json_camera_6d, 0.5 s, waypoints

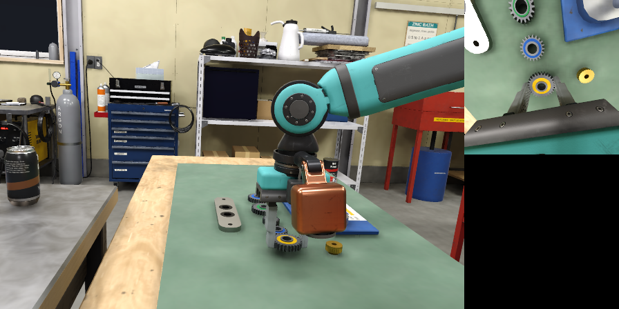R 93 144 608, -6 98 20, 99 3 12, 46. Camera 1098, 5 -98 -21
{"arm": {"position": [0.093, 0.144, 0.608], "rotation": [-0.113, -0.209, 0.971, 0.992, 0.031, 0.122], "gripper": 0.046}}

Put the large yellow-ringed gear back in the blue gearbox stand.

{"arm": {"position": [0.119, 0.034, 0.618], "rotation": [-0.113, -0.210, 0.971, 0.992, 0.031, 0.122], "gripper": 0.036}}
